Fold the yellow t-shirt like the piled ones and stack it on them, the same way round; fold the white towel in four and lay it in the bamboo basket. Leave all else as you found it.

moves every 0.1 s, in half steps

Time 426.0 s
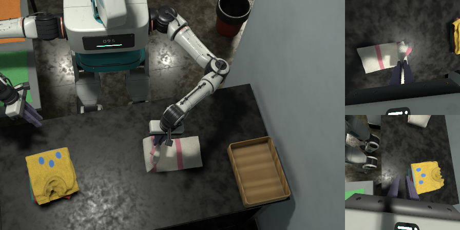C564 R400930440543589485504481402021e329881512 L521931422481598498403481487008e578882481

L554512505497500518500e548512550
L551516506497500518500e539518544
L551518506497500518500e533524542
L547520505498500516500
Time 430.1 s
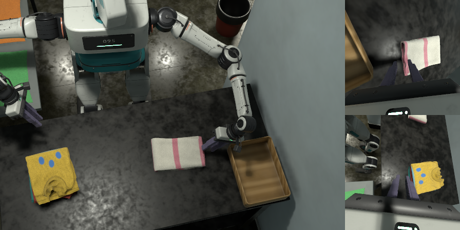C564 R400930440543589485504481402021e329881512 L578960429456589494411455491039e595895506

L504460501504500478527
L487460500504500478500
L476464495501500479500
L482478497500500487500
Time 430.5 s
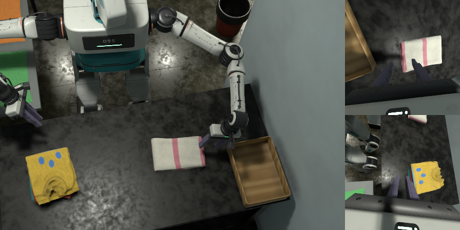C564 R400930440543589485504481402021e329881512 L576952428471596496405471490066e595890506

L494494500
hold
hold
L488518498502500494506
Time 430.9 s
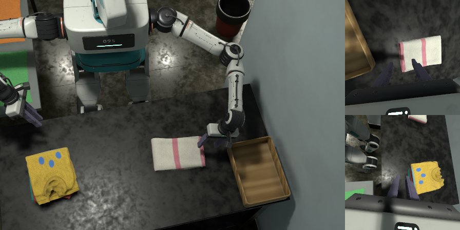C564 R400930440543589485504481402021e329881512 L576951428473596496404473490066e595890506

L476534495502500490508
L468540494502500488500
L468538494502500488500
L472538496502500490500
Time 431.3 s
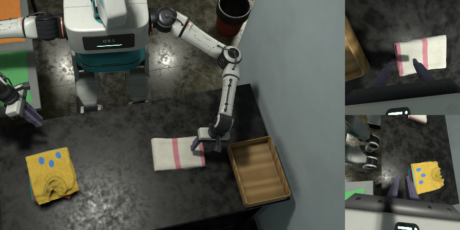C564 R400930440543589485504481402021e329881512 L569959427481598498402481489074e593893503

L480538497500500494500
L488532498500500496500
L494526500
L498520499e499500497
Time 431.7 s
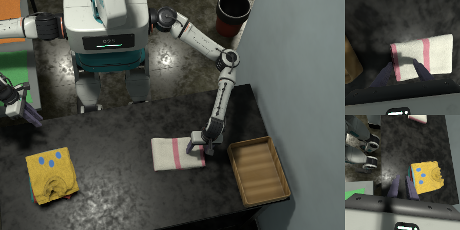C564 R400930440543589485504481402021e329881512 L566966427485599498402485489074e592895502

L500516500
L500508500
L500506500
L502504501
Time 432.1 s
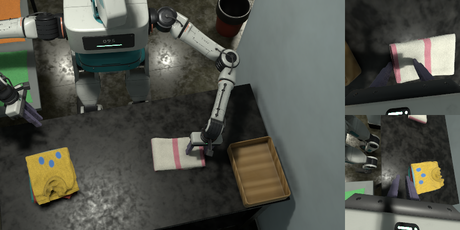C564 R400930440543589485504481402021e329881512 L566968427485599498402485489074e592895501

hold
hold
L500504500501498498492
L500504500500498500483
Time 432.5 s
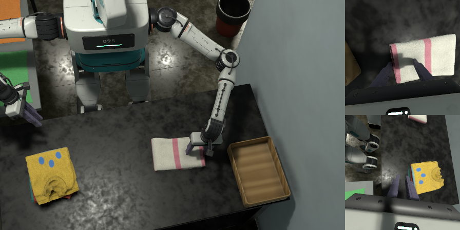C564 R400930440543589485504481402021e329881512 L566968427485599498402485488074e592895501

L498504499
L496504500501500503474
L492504499
L492504499500500504490
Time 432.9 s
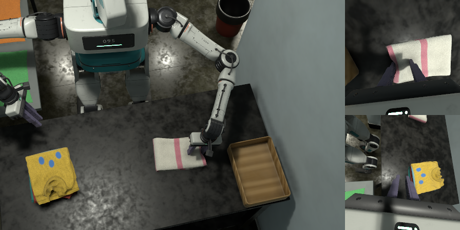C564 R400930440543589485504481402021e329881512 L565968427483599498402483489049e592896501

L492504499498500506490
L490504498498500506490
L487502500500500506490
L490504498500500506490
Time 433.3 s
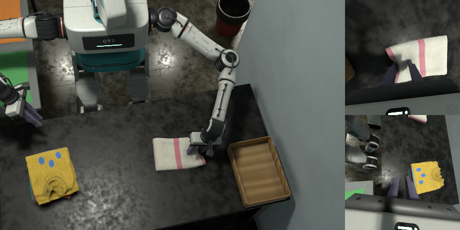C564 R400930440543589485504481402021e329881512 L562968426477597497403477489031e592896502

L490504498499500508490
L492504499499500508490
L491504501500500506490
L491504501500500506490
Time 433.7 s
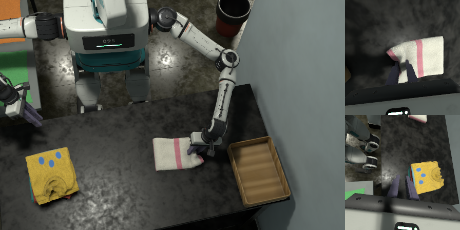C564 R400930440543589485504481402021e329881512 L561968426472596496405472489017e592897503

L491504501500500504490
L494504500501500503492
L494504500501502503492
L497504501500502500493
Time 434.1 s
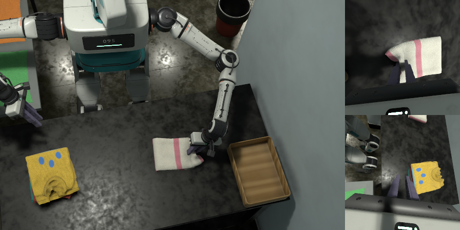C564 R400930440543589485504481402021e329881512 L560968426470595496405470489014e592897502

L497504501500500500493
L497504501502500501493
hold
L499504502500500500500
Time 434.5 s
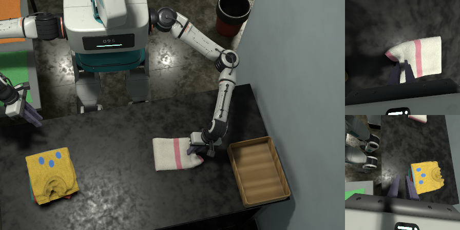C564 R400930440543589485504481402021e329881512 L560968426470595496405470489014e592897502

hold
hold
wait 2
L497496501501500503500
L497484501502500505500
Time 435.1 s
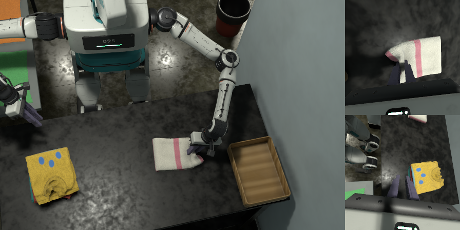C564 R400930440543589485504481402021e329881512 L560967426470595496405469489014e592897503

L497476501502500507500
L498470499500500506500
L496466499499500508500
L494464498498500510500
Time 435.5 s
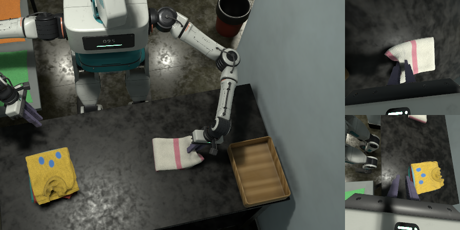C564 R400930440543589485504481402021e329881512 L559962426465594496407465489014e593896503

L492464499498500510500
L490462498500498513500
L488462498500498513500
L488464498498498512500
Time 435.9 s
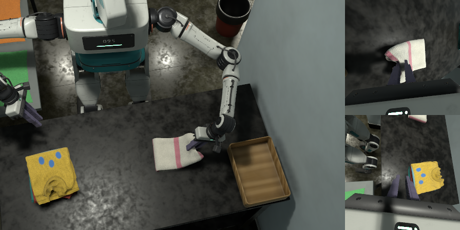C564 R400930440543589485504481402021e329881512 L557954426458591495410457489013e593894504

L487464500498496510500
L487464500498496510500
L488468498499496508500
L489472496499494508500e504488501
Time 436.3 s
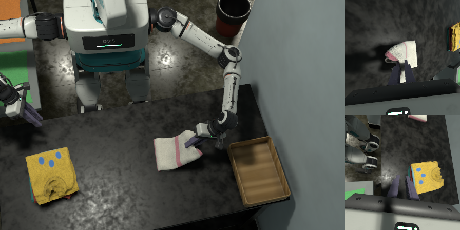C564 R400930440543589485504481402021e329881512 L555946425451587493414451488013e594893505

L491474497499494508500
L492478499500496506500
hold
L498496499
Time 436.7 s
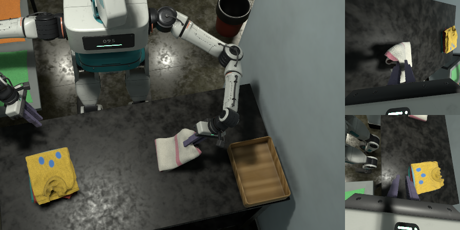C564 R400930440543589485504481402021e329881512 L553941425448585491417447485013e595891505

hold
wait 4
L498494499
L496486500
L494480500
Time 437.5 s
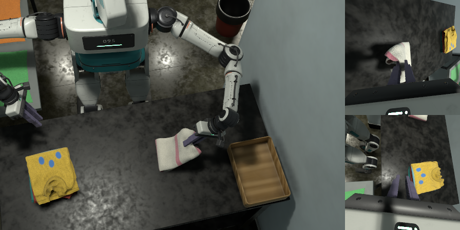C564 R400930440543589485504481402021e329881512 L552940425448585491417447485013e595891505

L494478500
L492480499
L494482498
L496488499
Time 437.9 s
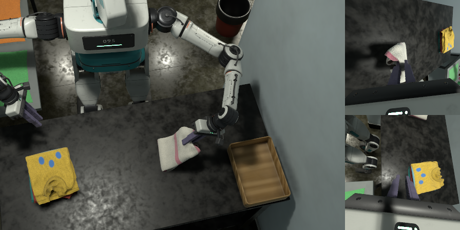C564 R400930440543589485504481402021e329881512 L551935424448585491416447485013e594890504

hold
hold
hold
L500490500499498502500
L502478501499496502500
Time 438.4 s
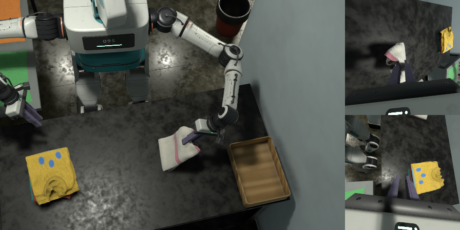C564 R400930440543589485504481402021e329881512 L550934424448585490417447484013e595890504

L502470501500496500500
L503468499500496500500
L503468499499494502500
L504470500501492503500
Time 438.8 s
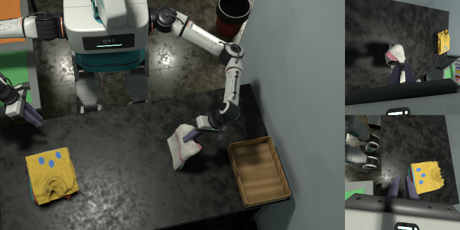C564 R400930440543589485504481402021e329881512 L551927424448584488417446482013e595888505

L504470500501492503500
L505468498499490502500
L510468497499488502500
L516468497499484504500
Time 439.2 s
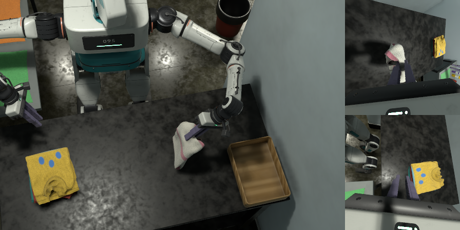C564 R400930440543589485504481402021e329881512 L552921424448584485419446477013e596886506

L523468496499480504500
L527466495499478504500
L533468493499474504500
L537472492499472504500
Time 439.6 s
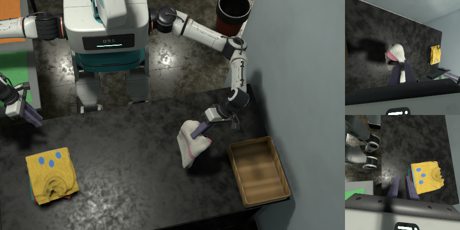C564 R400930440543589485504481402021e329881512 L557914423449582476425443466013e598884510

L540476491499472504500
L540480491499474504500
L538484491499474504500
L540488489499474504500
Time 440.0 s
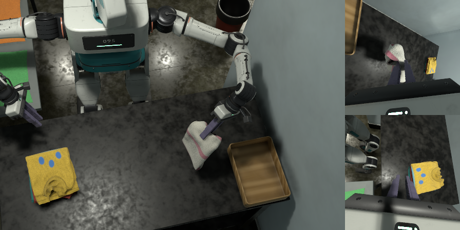C564 R400930440543589485504481402021e329881512 L567908421453580464437441450013e600882515

L541490487497474501500e506492517
L544492486497474501500e506488517
L544492486497474501500
L548492486497474501500
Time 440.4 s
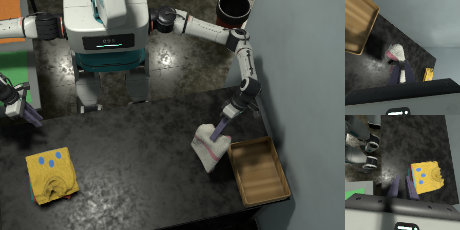C564 R400930440543589485504481402021e329881512 L577906418460579454448439440013e601881519

L549492484497474501500
L549494484497474503500
L547494483497476503500
L547496483497476501500
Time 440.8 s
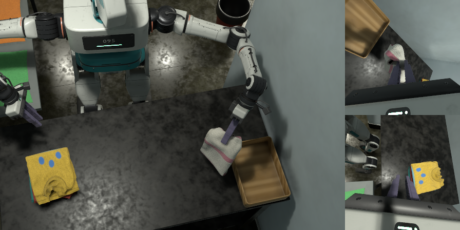C564 R400930440543589485504481402021e329881512 L587905414468578445461437433013e601880521

L547496483497476501500
L547498483497476501500
L547498483497476501500
L545500483497476501500
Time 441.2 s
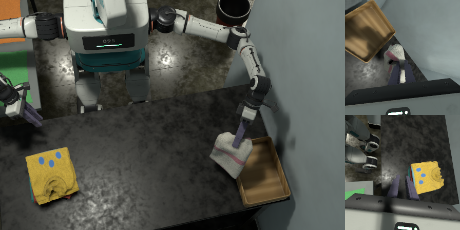C564 R400930440543589485504481402021e329881512 L598905411478576439474435428013e601880521

L544500484497476501500
L544502484498478499500
L544502484498478499500
L544500484496478500500
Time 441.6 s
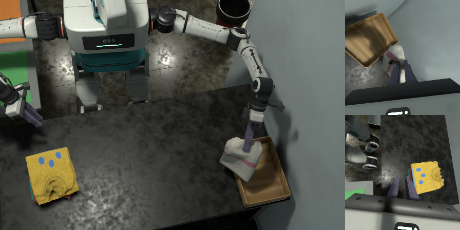C564 R400930440543589485504481402021e329881512 L608905407489575435487434426013e601880520

L544500484496478500500
L542502484497480501500
L540502485498482499500
L537504486498482499500
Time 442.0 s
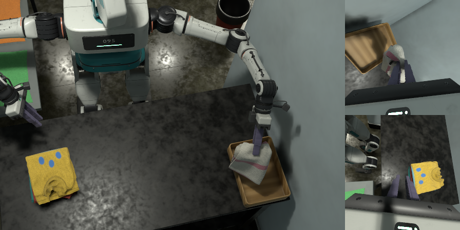C564 R400930440543589485504481402021e329881512 L617905403498574433498433426013e600881518

L537504486496482499500
L535502485496484500500
L533504487497486501500
L530502488498486499500
